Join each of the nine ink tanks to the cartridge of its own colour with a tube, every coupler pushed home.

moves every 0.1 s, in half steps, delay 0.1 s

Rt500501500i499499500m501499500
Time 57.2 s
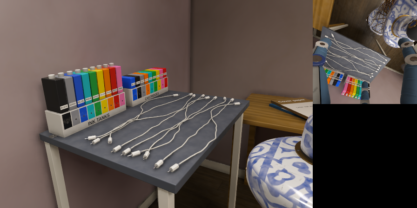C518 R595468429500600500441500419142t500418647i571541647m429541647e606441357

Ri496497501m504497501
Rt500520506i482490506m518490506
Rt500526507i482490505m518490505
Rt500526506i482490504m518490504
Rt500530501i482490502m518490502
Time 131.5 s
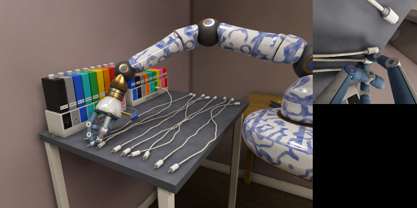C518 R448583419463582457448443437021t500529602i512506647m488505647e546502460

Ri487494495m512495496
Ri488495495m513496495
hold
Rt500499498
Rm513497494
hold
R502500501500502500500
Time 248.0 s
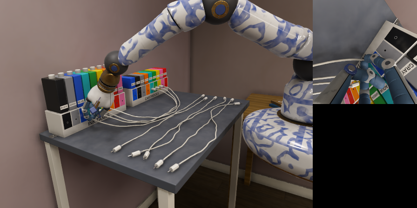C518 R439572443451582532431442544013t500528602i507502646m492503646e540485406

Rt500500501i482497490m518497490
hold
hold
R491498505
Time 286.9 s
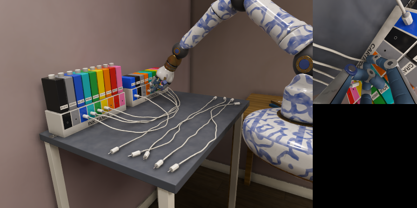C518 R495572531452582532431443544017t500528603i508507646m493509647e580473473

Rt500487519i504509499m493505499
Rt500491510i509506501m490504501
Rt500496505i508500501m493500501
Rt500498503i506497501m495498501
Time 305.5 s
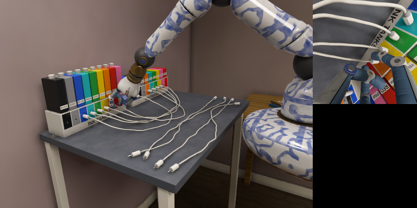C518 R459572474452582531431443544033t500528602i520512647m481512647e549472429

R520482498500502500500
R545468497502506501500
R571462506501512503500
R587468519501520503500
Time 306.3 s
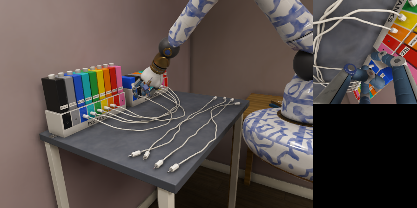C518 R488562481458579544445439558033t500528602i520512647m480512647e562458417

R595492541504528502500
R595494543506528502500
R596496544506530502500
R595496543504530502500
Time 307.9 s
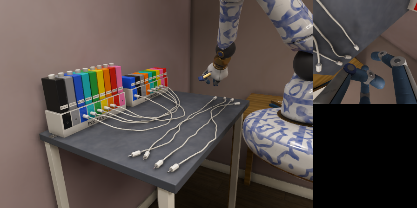C518 R570563518504570571504429570033t500528602i520512647m480512647e560459419

R574524535504520500500e474528548
R555530525503512499500e478528547
R530520512
hold
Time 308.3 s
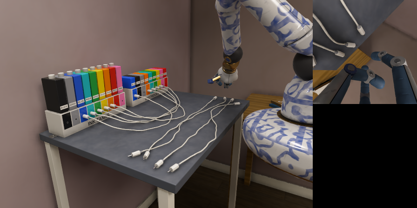C518 R582568524511569571511428568033t500528602i520512647m480512647e556464428

hold
hold
R499500502t500496512
Rt500484526
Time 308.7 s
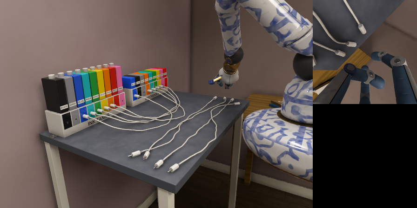C518 R582568524511569572511428568033t500527606i520512647m480512647e556464428

R500500500t500484525
hold
Rt500495507
Rt500497504
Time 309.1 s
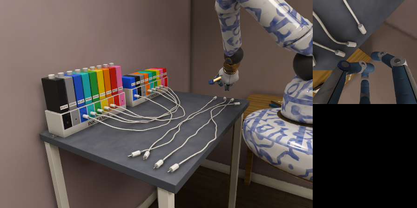C518 R582568524511569572511428568023t500512630i520512647m480512647e556464428

Rt500499501
Rt500501497
Rt500500498
Rt500500498
Rt500501497
hold
R500504500t500501498
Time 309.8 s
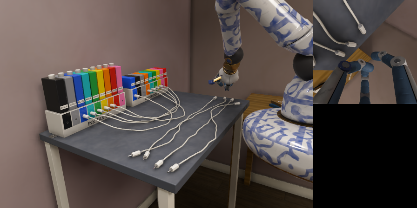C518 R582568524511569572511428568022t500511628i520512647m480512647e556464428

R500522500500502500500t500500499
R502544501t500500499
R502560501500502500500
R503564499500502500500
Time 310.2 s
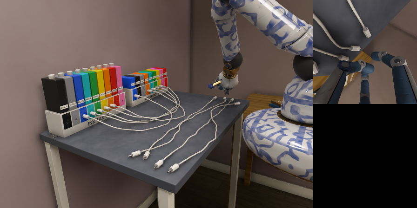C518 R582576524512569571512427568023t500512627i520512647m480512647e551471432

R501554498t500500501
R500538500
R500520500t500500502
hold
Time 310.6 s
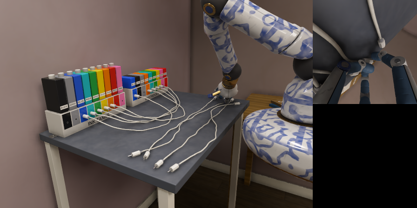C518 R582584524513569571512428568024t500514627i520512647m480512647e546479436

Rt500497501
Rt500495500
R502502501t500490504
Rt500490504i492495500m508495500
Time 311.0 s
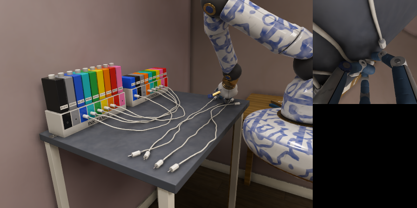C518 R582584524512569571513428568023t500513625i520512647m480512647e546478436

Rt500490503
Rt500490503i492495499m509495499
Rt500491502i490494497m511494497
Rt500494501i490494497m511494496
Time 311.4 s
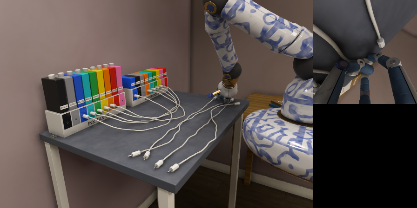C518 R583584525512570571513428568009t500510622i513507647m488507647e547477437

Rt500497499i490495498m512494496
Rt500500498i488496496m513494495
Rt500502498i487496495
Rt500504500
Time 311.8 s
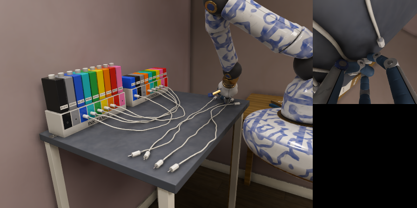C518 R583584524512570571513428568010t500511618i513507649m488507649e547477436

Rt500504503
hold
Rt500498508
Rt500497507
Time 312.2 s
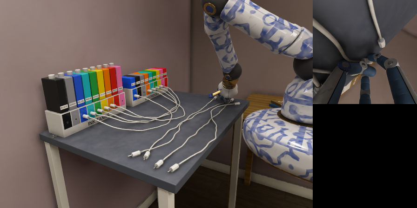C518 R583584524513569572513427567013t500515622i513508649m489508649e546479436

Rt500506495
Rt500516482
Rt500515482
Rt500507489
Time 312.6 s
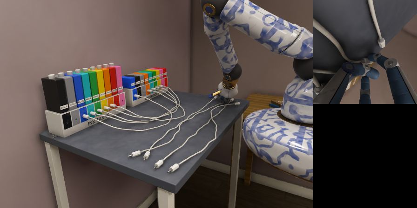C518 R583584524513568572512427567021t500527611i513508649m489508649e546479435

hold
Rt500499497
Rt500499497
Rt500500496
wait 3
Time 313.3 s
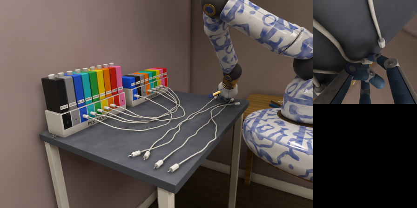C518 R583584524513568572512427567022t500528602i513508649m489508649e546479435

R497480503498498499500
R491452507496492498500
R479430515496480500500i488498495m513497495
R465426522495470502500
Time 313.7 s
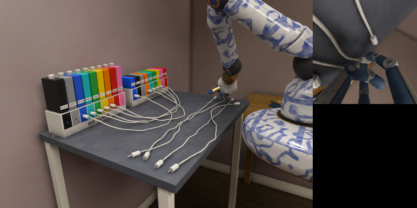C518 R581577525510569571509428569019t500528602i513504648m488503648e549474434

R448438531493464501500m512499495
R437452537492462499500
R429466540494462500500
R426476543494462500500t500500498
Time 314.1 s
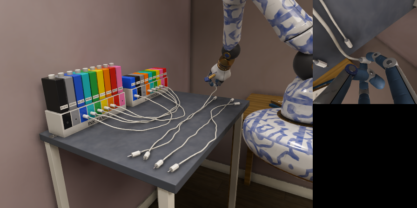C518 R569565532492573568490432572019t500528602i513504648m488503648e567458437

R423484544494460500500e563486558
R424488542494460500500
R434494535494466500500
R445496529494472500500
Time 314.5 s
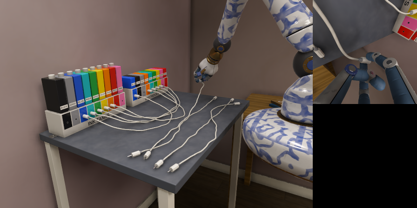C518 R553562541475576560469435569019t500528600i513504648m488503648e580455448

R451502525494476500500
R450502527496476500500
R447500530496474500500
R444500531496472500500
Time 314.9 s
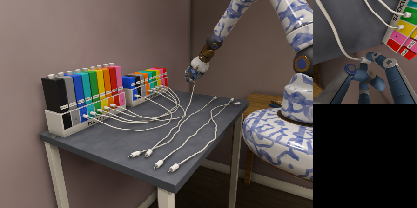C518 R542561547467578553456437564019t500528600i513504648m488503648e596457463

R437504537496468500500
R425510540494464498500
R422518543494462498500
R423530544496464498500
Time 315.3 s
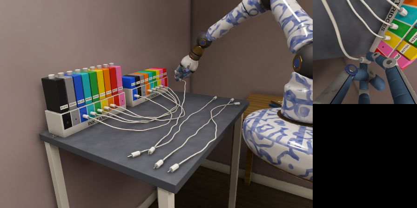C518 R525563556457581539438442552019t500528600i513504648m488503648e611479486

R437540537498474499500
R453546526500486500500
R473532513500494500500
R490516503
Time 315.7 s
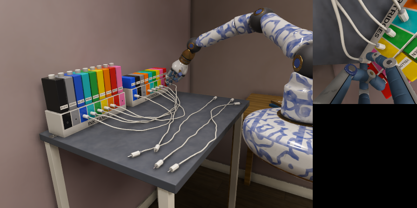C518 R516570562453582532431443545019t500528600i513504648m488503648e607493493

hold
hold
R495500502499496497500
R490500504496492494500
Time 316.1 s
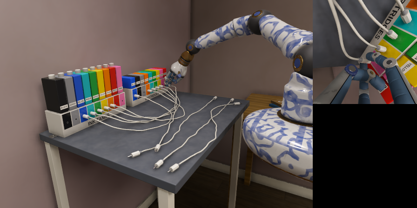C518 R515571562453583531430444544019t500528600i513504648m488503648e605496494

R487500505496494494500
R489500506
R489498506
R491498507
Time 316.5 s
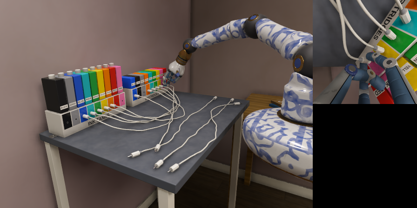C518 R512571563455585528427447543019t500528600i513504648m488503648e601499495

hold
R497500501
hold
hold
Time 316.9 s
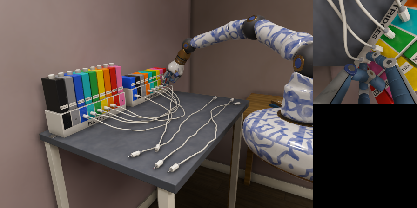C518 R512571564455584528427446543019t500528600i513504648m489502648e600500495

hold
R497500503
R493500506
R491500505
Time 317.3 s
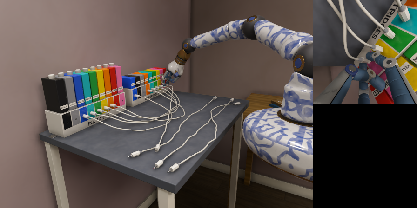C518 R511571564455584528427446543019t500528600i513503648m489501648e600500495

R491498505
hold
R497500503
hold
